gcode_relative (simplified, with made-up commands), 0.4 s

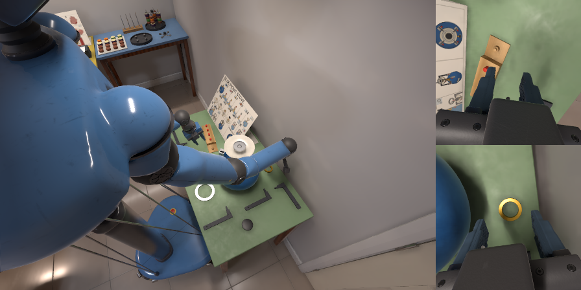R 619 -243 103, 9 26 -96, 94 -34 0, 65. L 413 113 154, 28 -9 -96, -91 28 -29, 38. Base. Camera 34 -486 1046, 39 45 -80, 72 -69 -4

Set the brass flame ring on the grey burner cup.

T1 G91 G1 X0.1 Y0.0 Z-34.3
T2 G91 G1 X-0.3 Y0.3 Z-34.2
